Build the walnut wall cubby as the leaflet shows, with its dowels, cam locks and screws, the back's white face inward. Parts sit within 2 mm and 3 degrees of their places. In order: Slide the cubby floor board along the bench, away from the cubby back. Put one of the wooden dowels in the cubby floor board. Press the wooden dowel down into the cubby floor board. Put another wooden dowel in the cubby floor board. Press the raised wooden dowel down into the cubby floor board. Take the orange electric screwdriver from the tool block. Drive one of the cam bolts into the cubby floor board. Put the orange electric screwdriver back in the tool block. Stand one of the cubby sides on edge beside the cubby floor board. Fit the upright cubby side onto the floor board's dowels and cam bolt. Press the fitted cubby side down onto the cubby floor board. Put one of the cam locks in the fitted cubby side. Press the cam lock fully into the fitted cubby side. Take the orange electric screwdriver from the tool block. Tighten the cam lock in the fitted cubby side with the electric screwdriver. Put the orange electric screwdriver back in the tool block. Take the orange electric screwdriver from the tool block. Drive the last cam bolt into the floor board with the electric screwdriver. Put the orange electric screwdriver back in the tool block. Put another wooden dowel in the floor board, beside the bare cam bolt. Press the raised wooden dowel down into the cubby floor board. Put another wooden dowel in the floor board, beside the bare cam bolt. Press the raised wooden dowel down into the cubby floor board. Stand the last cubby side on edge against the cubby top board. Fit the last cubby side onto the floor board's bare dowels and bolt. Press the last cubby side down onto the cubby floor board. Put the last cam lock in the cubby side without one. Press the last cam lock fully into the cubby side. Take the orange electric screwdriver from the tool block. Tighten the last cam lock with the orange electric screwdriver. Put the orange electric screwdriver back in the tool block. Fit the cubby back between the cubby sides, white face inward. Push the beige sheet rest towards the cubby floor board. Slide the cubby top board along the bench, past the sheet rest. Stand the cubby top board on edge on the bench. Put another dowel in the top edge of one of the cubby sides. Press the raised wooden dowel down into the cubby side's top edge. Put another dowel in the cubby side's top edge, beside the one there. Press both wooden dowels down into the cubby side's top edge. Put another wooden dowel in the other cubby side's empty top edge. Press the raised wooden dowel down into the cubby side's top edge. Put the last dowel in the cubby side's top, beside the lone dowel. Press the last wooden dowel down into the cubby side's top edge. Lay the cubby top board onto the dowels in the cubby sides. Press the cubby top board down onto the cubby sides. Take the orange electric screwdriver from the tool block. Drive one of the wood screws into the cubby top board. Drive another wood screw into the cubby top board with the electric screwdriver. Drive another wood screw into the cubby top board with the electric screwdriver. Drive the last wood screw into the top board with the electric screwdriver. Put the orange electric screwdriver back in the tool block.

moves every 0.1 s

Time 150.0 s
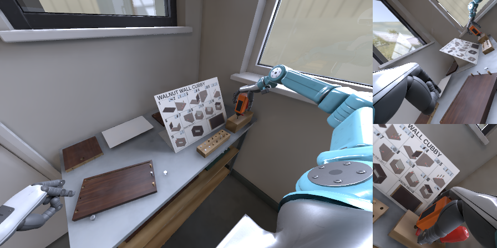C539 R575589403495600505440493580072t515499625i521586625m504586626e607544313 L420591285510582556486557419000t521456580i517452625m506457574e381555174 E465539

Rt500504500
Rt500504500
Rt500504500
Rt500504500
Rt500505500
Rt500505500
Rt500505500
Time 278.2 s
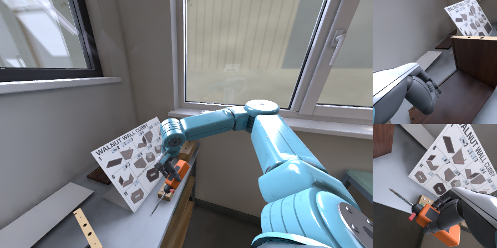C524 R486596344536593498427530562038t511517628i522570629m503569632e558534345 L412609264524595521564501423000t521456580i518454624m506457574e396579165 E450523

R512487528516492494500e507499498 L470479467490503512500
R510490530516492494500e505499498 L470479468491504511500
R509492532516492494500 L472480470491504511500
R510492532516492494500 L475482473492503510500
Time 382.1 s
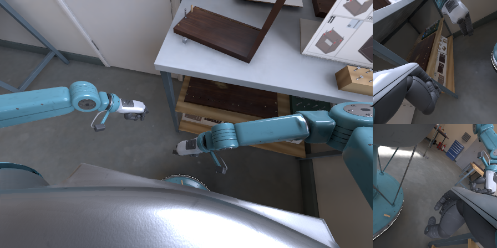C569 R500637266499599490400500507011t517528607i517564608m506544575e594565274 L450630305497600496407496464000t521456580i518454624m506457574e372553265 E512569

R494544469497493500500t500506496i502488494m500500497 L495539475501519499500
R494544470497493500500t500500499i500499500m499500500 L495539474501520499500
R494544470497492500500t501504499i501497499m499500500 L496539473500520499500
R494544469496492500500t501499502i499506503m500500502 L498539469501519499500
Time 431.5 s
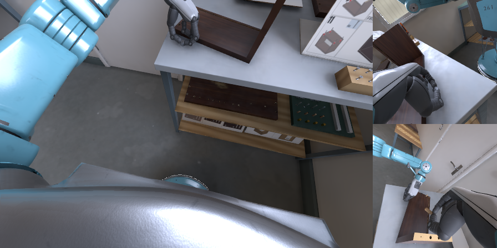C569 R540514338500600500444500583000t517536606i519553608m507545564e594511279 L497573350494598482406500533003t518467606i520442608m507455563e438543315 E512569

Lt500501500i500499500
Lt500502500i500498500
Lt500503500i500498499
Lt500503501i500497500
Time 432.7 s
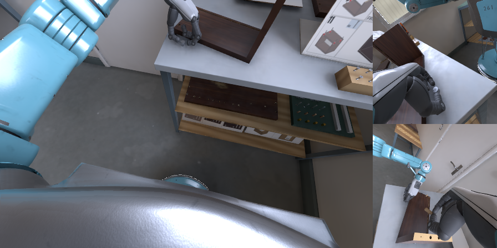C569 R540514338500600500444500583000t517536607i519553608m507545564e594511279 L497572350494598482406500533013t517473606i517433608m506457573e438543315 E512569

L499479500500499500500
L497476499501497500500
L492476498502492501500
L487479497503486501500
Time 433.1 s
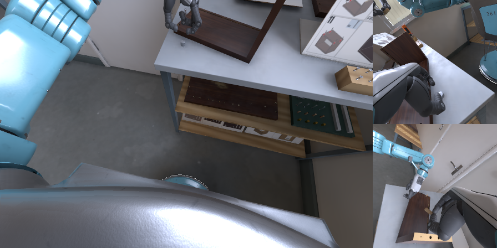C569 R540514338500600500444500583000t517536607i519553608m507545564e594511279 L497564350494598483405500530013t517473606i517433608m506457574e435539316 E512569

L484481495503483500500
L483482495503481500500
L483481495504481500500
L483481495504481500500e467495492
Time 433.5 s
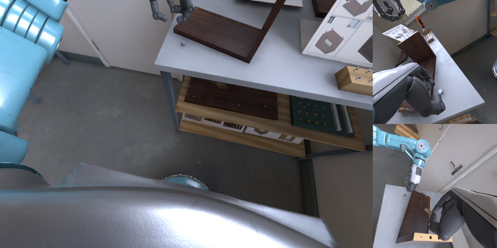C569 R540514338500600500444500583000t517536607i519553608m507545564e594511279 L489555348498599488400498501013t517473606i517433608m506457574e421540313 E512569

L482481495504481500500
L482481495503481500500
L483480495503481500500
L483481495504481501500
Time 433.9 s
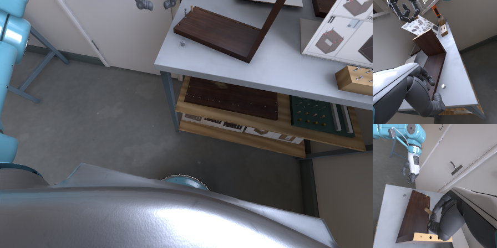C569 R540514338500600500444500583000t517536607i519553608m507545564e594511279 L482547346500600493404498473013t517473606i517433608m506457574e410536310 E512569

L483481495504482501500
L484481495504483500500
L487484496503485500500
L490489497502489500500
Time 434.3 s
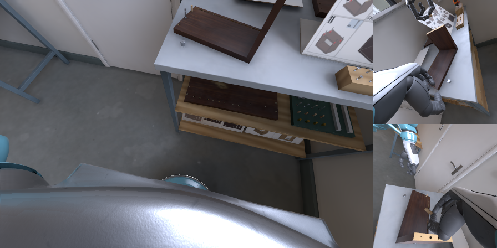C569 R540514338500600500444500583000t517536607i519553608m507545564e594511279 L476540344500600499412500452013t517473606i517433608m506457574e403533306 E512569

L494494498501493500500
hold
hold
L500500500
hold
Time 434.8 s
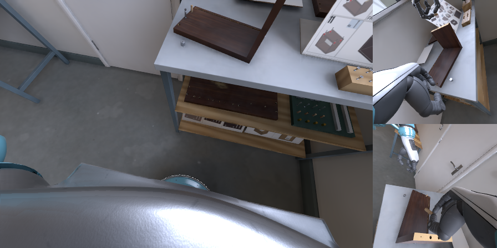C569 R540514338500600500444500583000t517536607i519553608m507545564e594511279 L474537343501600500417501445013t517473606i517433608m506457574e401532305 E512569

R500498500 L500498500
R500493499e497495499 L500493499e503495499
R499486498e494491498 L500487498e504491498
R499480497e491487497 L500480498501500500500e506486496
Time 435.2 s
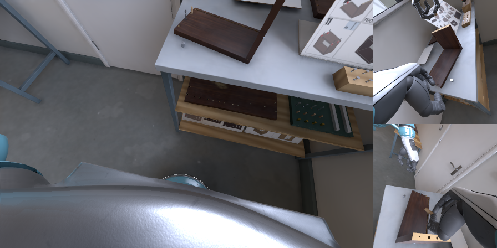C569 R541513338500600501444500583000t517536607i519553608m507545564e593511280 L474537344501600500417501445013t517473606i517433608m506457574e402532306 E512569

R500477499e490483496 L500477499e507482495
R500472499501501500500e488478495 L500472499e508478495
R499473499e489477495 L499473499e507478495
R500477500e490479494 L500477500e506480495
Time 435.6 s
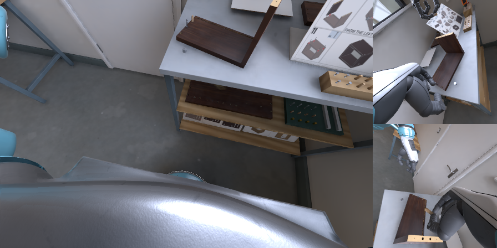C569 R541511343500600501445499583000t517536607i519553608m507545564e589512284 L475535349500600501417501445013t517473606i517433608m506457574e407533310 E512569

R500480501e491479494 L500480501e505480494
R500479500e491478494 L500479500e504479493
R500478499e491478494 L500478500e504478493
R500478500e491477494 L500478500e505478494
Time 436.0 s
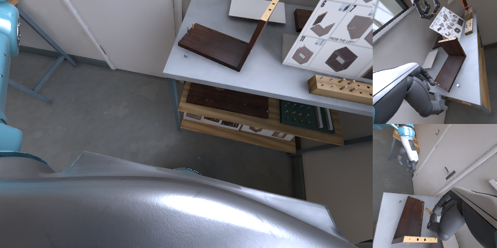C569 R543512348500600501445499583000t517536607i519553608m507545564e587513286 L476536354500600501417501445013t517473606i517433608m506457574e410534312 E512569

R500479501e491477494 L500479500e505479494
R500479501e491477494 L500479500e505479494
R500479500e491478494 L500479501e505479494
R501479500e491477494 L501479500e505479494
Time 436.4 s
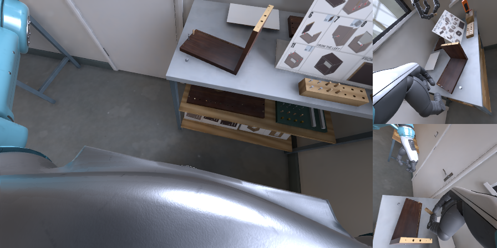C569 R544512354500600501445499584000t517536607i519553608m507545564e584513289 L477536359500600501417501445013t517473606i517433608m506457574e413535315 E512569

R500480501e490477494 L500479501e505478494
R500479501e490476494 L500479501e505478494
R500480501e489477494 L500480501e506479494
R501481501500500500500e489477495 L500482501e506480494
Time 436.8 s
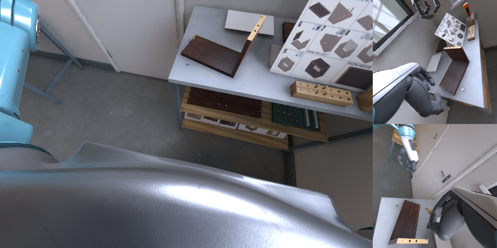C569 R545513358500600501445499584000t517536607i519553608m507545564e580512290 L478537364500600501417501445013t517473606i517433608m506457574e416534316 E512569

R500486501e491480495 L500486501e505482494
R500491502e492488497 L500490501e505489497
R501497502500500500500e494496500 L500497501500500500500e505498500
L501501501e503501501
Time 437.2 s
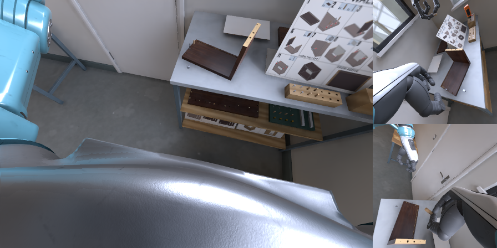C569 R546516363500600501445499583000t517536607i519553608m507545564e578515293 L479540368500600500417501445013t517473606i517433608m506457574e419538319 E512569

hold
L500497499500500500500
hold
hold
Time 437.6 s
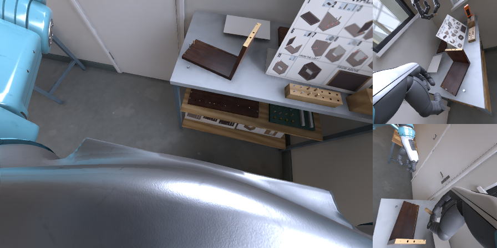C569 R546516362500600501445499583000t517536607i519553608m507545564e578515293 L479540368500600500417500445013t517473606i517433608m506457574e419538319 E512569

B505502500
B515506500
R499501502499500500500 B527511500
B537516500
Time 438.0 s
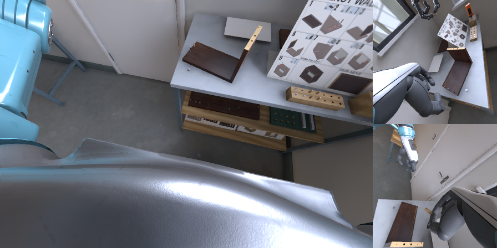C569 R546516363500600501445499583000t517536607i519553608m507545564e578515294 L479540368500600500417500445013t517473606i517433608m506457574e419538319 E512569

B546519499
B553522499
L500500501 B558523499
B559524500
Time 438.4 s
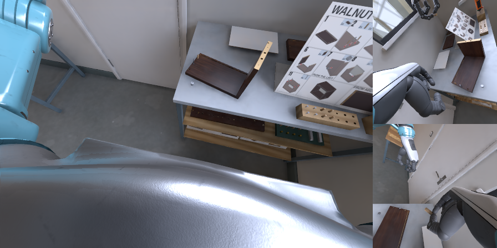C569 R545516363500600500445500583000t517536607i519553608m507545564e577515297 L479540368500600500417500445013t517473606i517433608m506457574e418538322 E512569

B559524500
B556523500
R500499499 B551521499
B544519499
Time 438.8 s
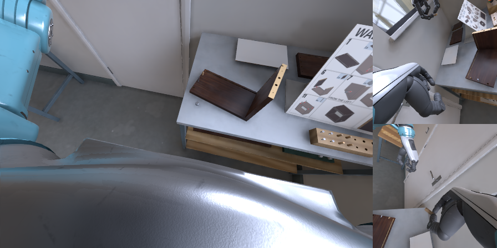C569 R545517362500600500445500583000t517536607i519553608m507545564e578515293 L479540368500600500417500445013t517473606i517433608m506457574e419538318 E512569

B536515500
B525510500
B514505500
hold
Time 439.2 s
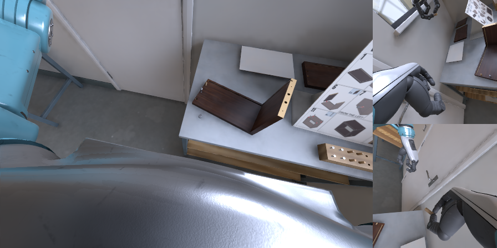C569 R545517362500600500445500583000t517536607i519553608m507545564e578515292 L479540368500600500417500445013t517473606i517433608m506457574e419538318 E512569

hold
hold
hold
L500501501
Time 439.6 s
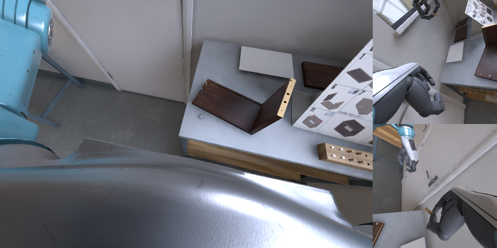C569 R545516362500600500445500583000t517536607i519553608m507545564e578515293 L479540368500600500417500445013t517473606i517433608m506457574e419538319 E512569

hold
hold
R500500500 Lt500500501i500499501
Lt501505508i499492509
Lt501519517i497478517
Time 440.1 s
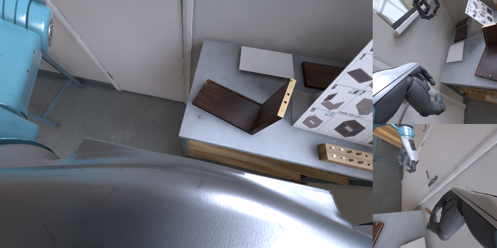C569 R545516362500600500445500583000t517536607i519553608m507545564e578515293 L479540368500600500417500445019t518476611i516428615m506457574e419538318 E512569

Lt500530516i498471514
Lt498532508i500472505
Lt498520501i501484499
Lt498510499
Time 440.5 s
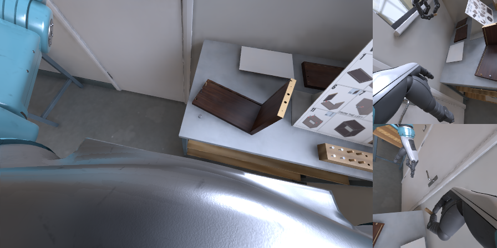C569 R545516362500600500445500583000t517536607i519553608m507545564e578515293 L479540368500600500417500445070t516511623i515395624m506457574e419538318 E512569

hold
Li500499500
R500501499 L501501499t500494501i500507501
R503508497497502499500 L504505495500501496500t500488501i500511502
R506517494494504498500e512505497 L509510490500501492500t500485501i500512501
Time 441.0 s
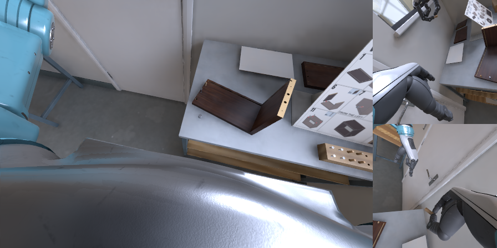C569 R546519361501600497446503584000t517536607i519553608m507545564e578516293 L480541367504600500416503445056t516503624i515406627m506457574e419539318 E512569

R509529490491506497500e520511495 L514517483500501488500t500488500i500506499
R513538485488508497500e521517497 L519522477499502484500t500489500i500503498
R514544483486509496500 L521525474499503482500t500487500i500506499
R514546482486510495500 L522527474499503481500t500488500i500511500
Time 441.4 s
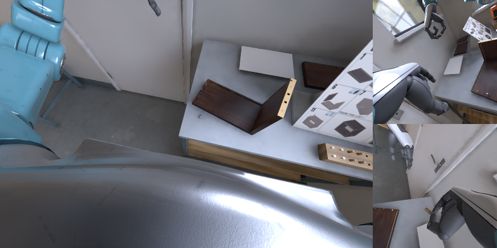C569 R551535354505598480457520588000t517536607i519553608m507545564e586522292 L489550357526596499418522448037t516487625i515413625m506457574e413553314 E512569

R514546480488511495500e520524494 L522527473499503481500t500490500i500512500
R514545479489512495500e525516489 L523527473499503481500t500491500i500511500
R513543478490514496500e526511487 L523527473499503480500t500492500i500512500
R512540477491515496500e525509486 L523528473499503480500t500491500i500512500
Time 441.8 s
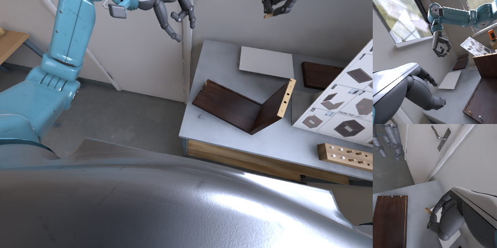C569 R557554345506593464476536590000t517536607i519553608m507545564e596530288 L500562346552585497425544451019t515477625i515429626m506457574e410572303 E512569

R508532477494516497500e522511486 L523528473499503481500t500498499i500505499
R504522477498517499500e520510487 L524528473499503481500t501480494i502520494m500500498
R498513479502517502500e518512487 L523528473499503481500t500497500i500504500m499500500
R493506483506515505500e516512487 L523529474499503481500m500500501
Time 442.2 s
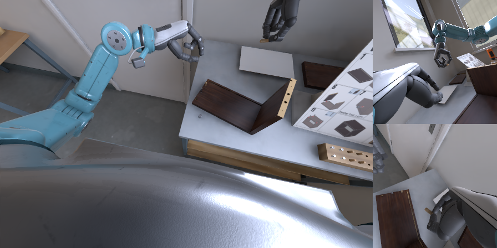C569 R558562336497593463498537593000t517536607i519553608m507545564e605535282 L510572334573568493438563453002t516466623i516441624m506457573e411588289 E512569

R487501487509513508500e515511487 L523527474500503481500t500496499i501504499m500500501
R484500488510511510500 L522526476500502483500t503474490i505525489m500500497
R481501490511508511500 L517520482499501487500t499502501i499497501m500500501
R480504492511506512500 L511514488499501491500t499510503m500500501
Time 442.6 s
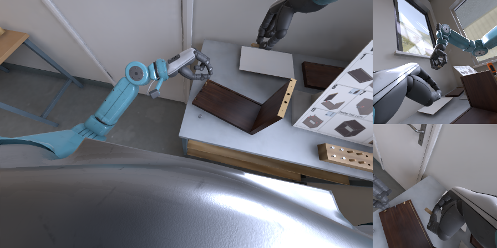C569 R550562331479596480508522597000t517536607i519553608m507545564e611540277 L519581325586550491452575454000t516462622i516445623m506457574e418600274 E512569

R478513491511505514500 L506507493500501495500
R478523490510505514500e508534483
R478533489510503515500
R478540488510502515500
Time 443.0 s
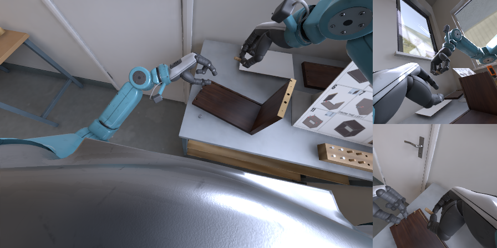C569 R541571329461592494510511599000t517536607i519553608m507545564e614553270 L520582324588547491454576455007t515469624i515438625m506456574e420602271 E512569

R479543487509502514500
R481541488508501512500
R485532491506501510500
R490522494504501507500
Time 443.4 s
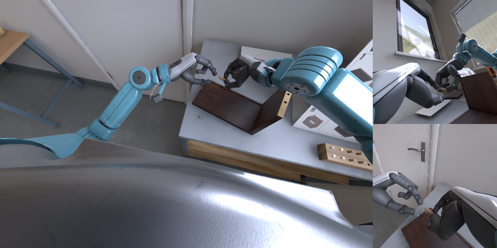C569 R532588324445583506511501599000t517536607i519553608m507545564e616567259 L520582324588547491454576455007t515469624i515438625m506456574e420602271 E512569

R495511497
R498504499501500501500
hold
hold
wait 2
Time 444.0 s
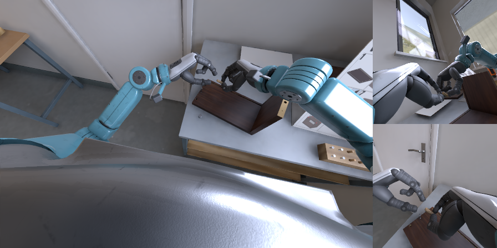C569 R531590323443582507512500599000t517536607i519553608m507545564e615570257 L520582324588547491454576455007t515469624i515438625m506456574e420602271 E512569

L503501499501499501500
L506502498502498502500
L508502498502498502500
L508502498502499502500
